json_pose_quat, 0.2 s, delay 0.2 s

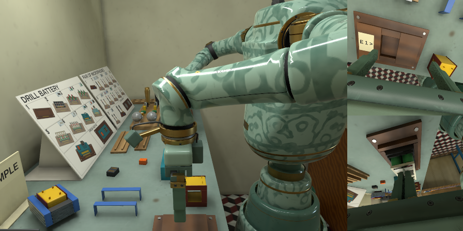R 360 -152 882, 0 67 -74, -100 1 0, 2. L 378 400 901, 0 0 -100, 0 -100 0, 110. Base. Camera 366 833 1198, 4 -96 -29, -100 -4 -3
{"right": {"position": [0.360, -0.152, 0.882], "rotation": [0.252, -0.658, 0.663, 0.253], "gripper": 0.002}, "left": {"position": [0.378, 0.400, 0.901], "rotation": [0.000, -1.000, 0.000, 0.000], "gripper": 0.110}, "base": [0.000, 0.000, 0.000]}

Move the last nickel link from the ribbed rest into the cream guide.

{"right": {"position": [0.360, -0.152, 0.875], "rotation": [0.251, -0.658, 0.663, 0.253], "gripper": 0.000}}
